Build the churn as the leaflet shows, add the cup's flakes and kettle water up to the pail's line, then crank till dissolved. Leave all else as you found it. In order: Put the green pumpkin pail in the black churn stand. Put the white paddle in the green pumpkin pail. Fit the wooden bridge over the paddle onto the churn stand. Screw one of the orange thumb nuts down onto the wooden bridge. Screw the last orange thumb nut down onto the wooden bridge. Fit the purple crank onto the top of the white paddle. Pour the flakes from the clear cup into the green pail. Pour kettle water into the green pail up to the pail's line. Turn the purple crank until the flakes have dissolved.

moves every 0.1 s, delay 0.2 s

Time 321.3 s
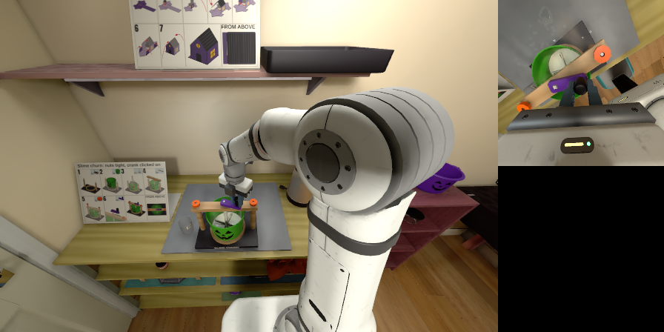C538 R487627346500600501588500452022e529520279

R450500499
R451501516
R460501532
R472501543
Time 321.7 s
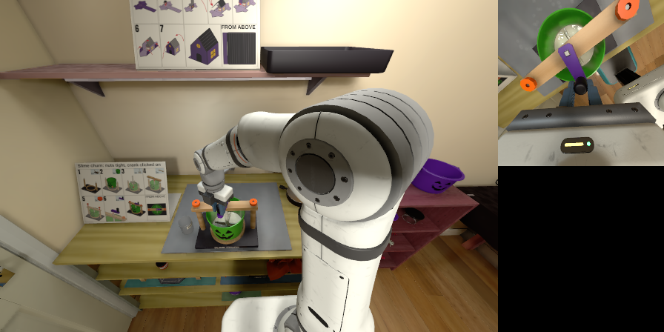C538 R470626345500600500588500452022e522522282

R490501550
R505501550
R522501543
R535500534
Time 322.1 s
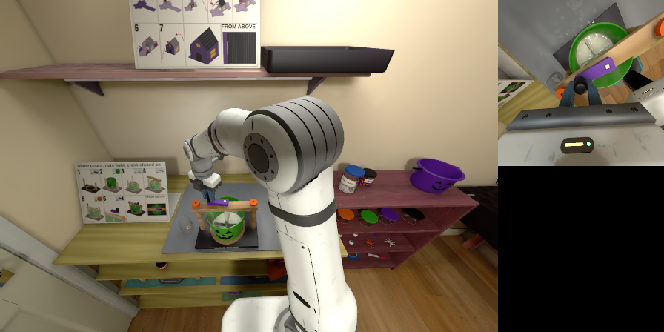C538 R465627365500600500588500452022e515527295

R544499519
R547499504
R545499486
R539499472
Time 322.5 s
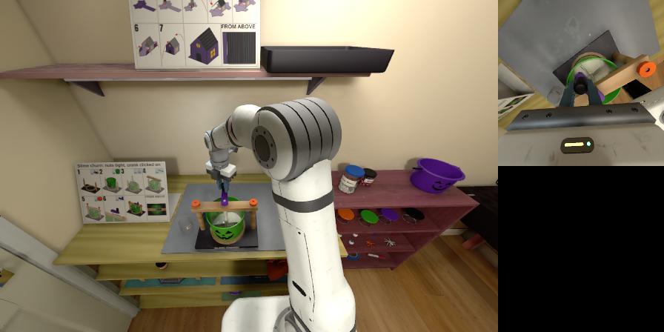C538 R480627371500600500588500452022e520527297

R526499459
R511499452
R493500452
R478500457
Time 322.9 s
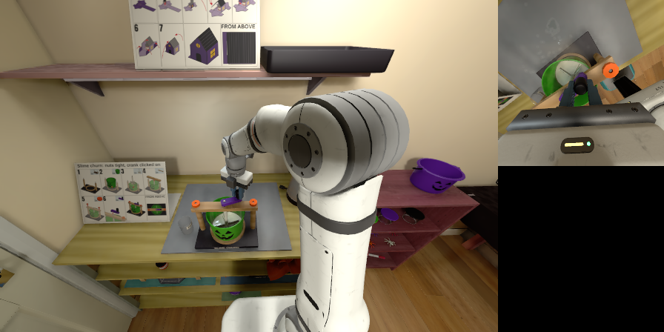C538 R492627357500600501588500452022e528521284

R463500469
R454500483
R450500501
R452501518
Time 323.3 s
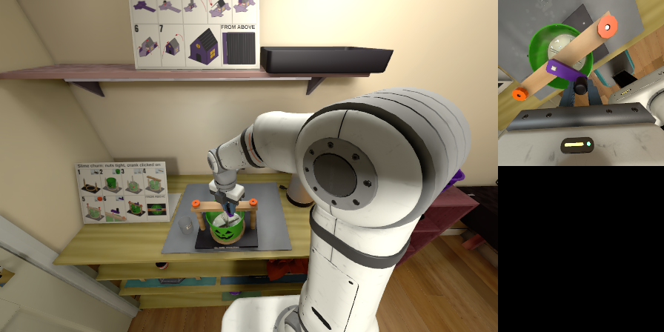C537 R477626343500600501588500452022e527520278

R461501534
R474501545
R492501550
R508501550
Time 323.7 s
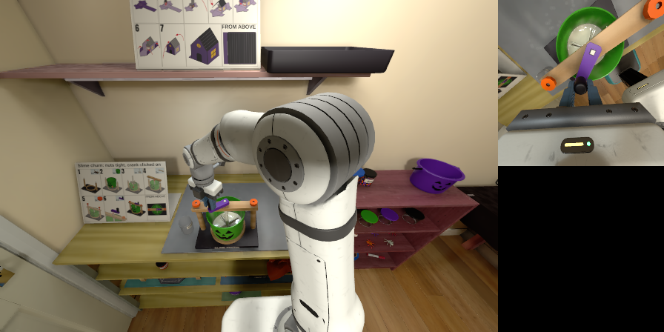C538 R463626353500600500588500452022e517525289

R524500542
R537500532
R545499516
R547499501
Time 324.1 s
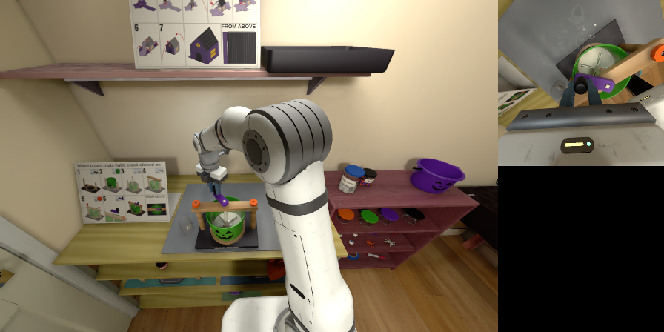C538 R471627370500600499588500452022e516528299

R544499484
R537499471
R524499467
R511499470
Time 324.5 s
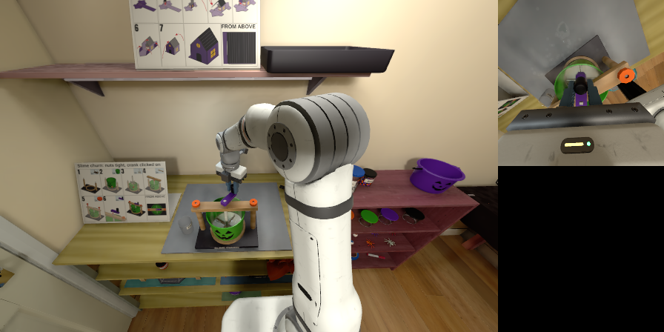C538 R490627364499600500588501452022e525524291

R502500483
R500500494
hold
hold
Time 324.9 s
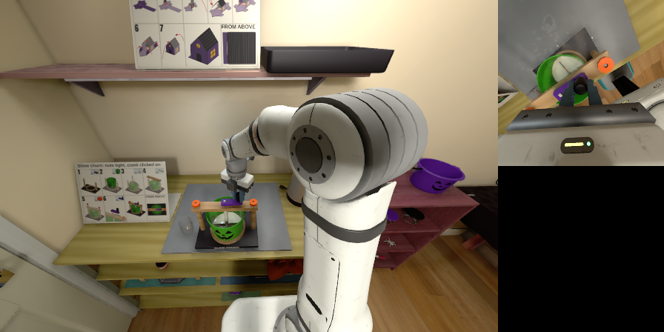C538 R492627358500600500588500452022e528521285

hold
hold
hold
hold
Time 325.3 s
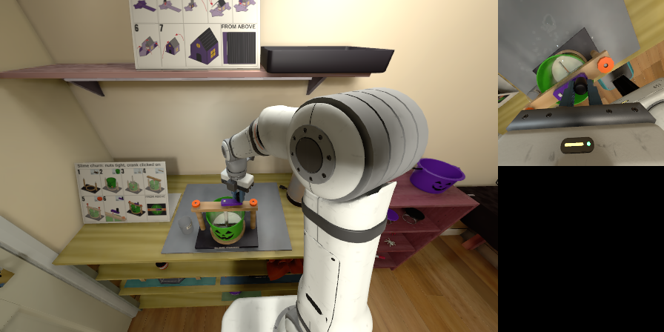C538 R492627358500600500588500452022e528521285

hold
hold
hold
hold
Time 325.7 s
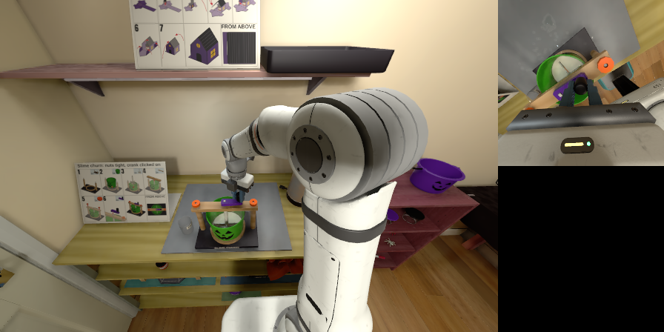C538 R492627358500600500588500452022e528521285

hold
hold
hold
hold
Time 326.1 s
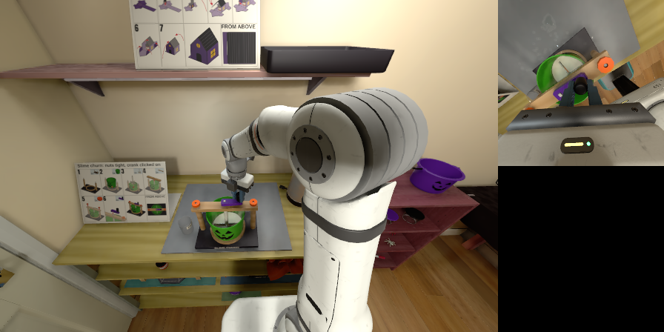C538 R492627358500600500588500452022e528521285

hold
hold
hold
R500500499500500500520
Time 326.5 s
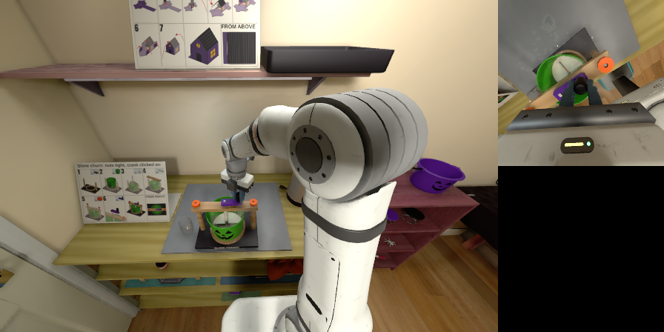C538 R492627358500600500588500452022e528521285

hold
hold
hold
hold
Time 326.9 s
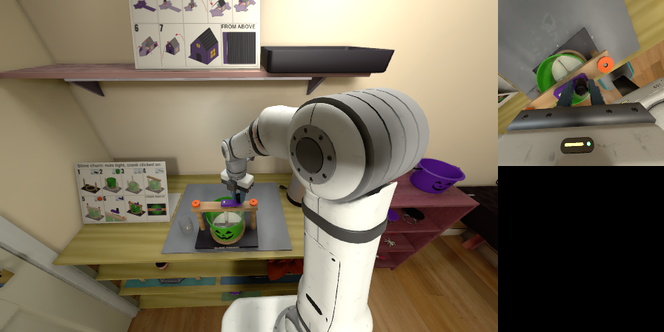C538 R492627358500600500588500452042e528521285

hold
R500499500500500500518
R500496500
R500490500
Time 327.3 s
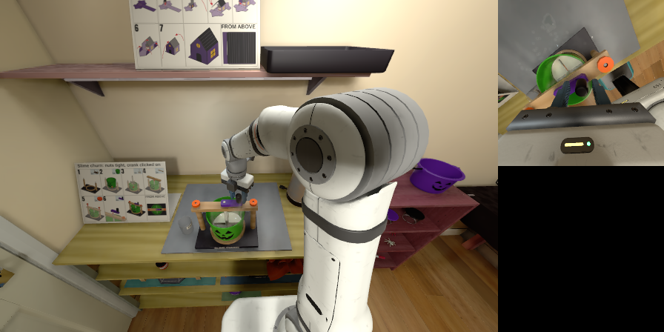C538 R492627358500600500588500452051e528521285

R500480500
R500471500
R501465497
R503461493
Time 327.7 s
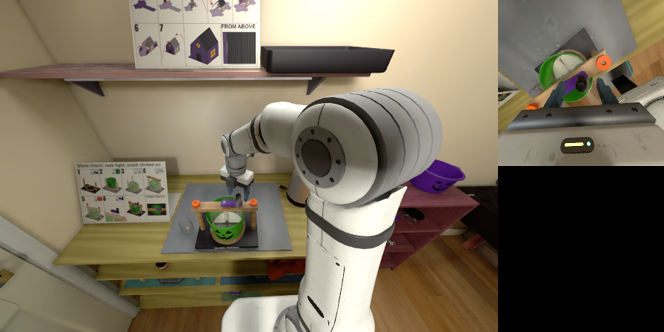C538 R492619358500600500588500452060e529521282

R505459487
R507460483
R507469485
R505479490
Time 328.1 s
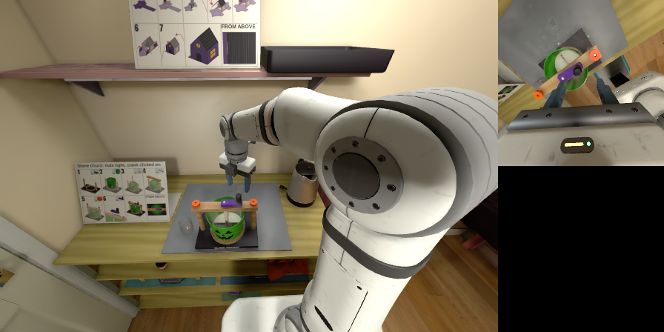C538 R494603353500600501588500452060e534519272

R502490495
hold
hold
hold
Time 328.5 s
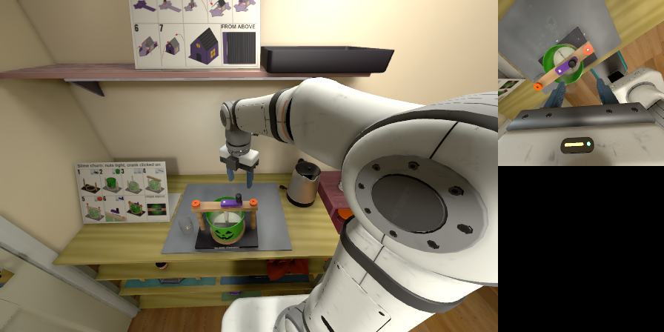C538 R495597350500600500588500452060e536518268

hold
hold
hold
hold
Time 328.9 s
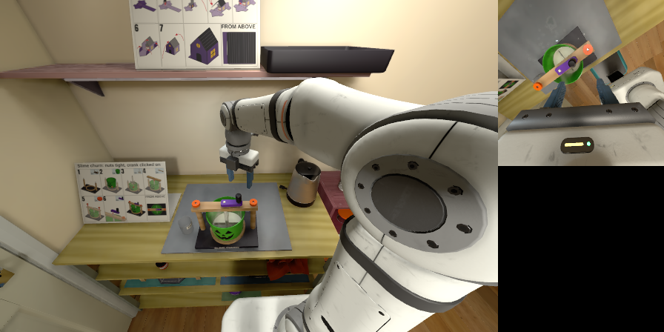C538 R495597350500600500588500452060e536518268

hold
hold
hold
hold
